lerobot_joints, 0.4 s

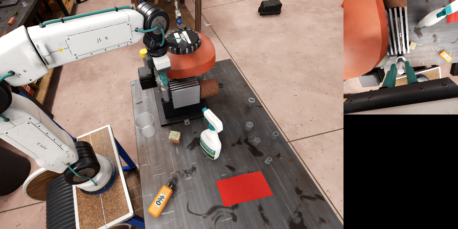R joints -10 -5 103 0 82 -165, 667 47 327, 0 0 -100, -9 -100 0, 24. Camera 535 -453 795, 16 57 -81, 91 -40 -11
{"j1.pos": -10.3, "j2.pos": -4.7, "j3.pos": 103.0, "j4.pos": -0.3, "j5.pos": 81.5, "j6.pos": -164.6, "grip.pos": 22}

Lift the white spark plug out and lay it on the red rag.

{"j1.pos": -10.3, "j2.pos": -4.6, "j3.pos": 103.7, "j4.pos": -0.3, "j5.pos": 80.8, "j6.pos": -164.6, "grip.pos": 22}
